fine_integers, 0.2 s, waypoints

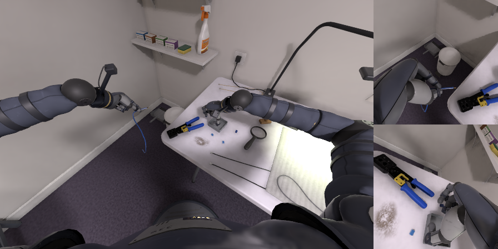R 528 -166 834, 0 0 -100, 87 49 0, 29, tips 16 15 109, 16 76 108, 6 43 74, -10 40 66, -21 39 60. L 537 166 934, 2 -61 -79, -90 -36 25, 0, tips 14 -41 124, 17 -53 126, 7 -45 62, -10 -43 56, -22 -42 51. Base. Head -6 52. Camera 126 -7 1320, 62 -6 -78, -10 -100 0
52768,-16636,83366,-15826,-27115,-7,2941,1626,1508,10897,1613,7554,10818,597,4342,7434,-1004,3968,6622,-2125,3885,5982,53654,16562,93374,21760,-13404,4790,0,1385,-4090,12420,1665,-5291,12560,653,-4550,6239,-1022,-4302,5617,-2223,-4199,5094,0,0,0,-985,9015

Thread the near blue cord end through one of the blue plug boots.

52084,-21661,82157,-13988,-28103,-6,1558,1697,2575,10680,1707,6854,10792,658,4327,7429,-1010,3978,6619,-2097,3883,5962,53635,16505,93383,21773,-13408,4784,0,1650,-5187,12033,1813,-4168,12133,652,-4552,6231,-1032,-4317,5603,-2187,-4203,5084,4,0,0,-979,9016
